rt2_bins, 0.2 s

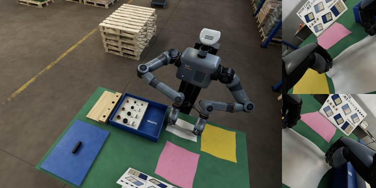R 455 11 912, 0 -1 -100, 99 12 0, 0, tips 17 42 121, 24 56 124, 6 56 124, -13 53 121. L 438 186 912, 0 0 -100, -99 -12 0, 0, tips 18 -44 121, 25 -59 123, 6 -60 123, -14 -58 121. Base. Camera 1148 80 1985, -58 -31 -76, -51 86 3

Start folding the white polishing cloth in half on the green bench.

0 131 129 122 128 128 128 255 128 128 128 128 128 128 128 128 128 128 128 128 132 128 122 128 128 128 254 128 128 128 128 128 128 128 128 128 128 128 128 128 128 128
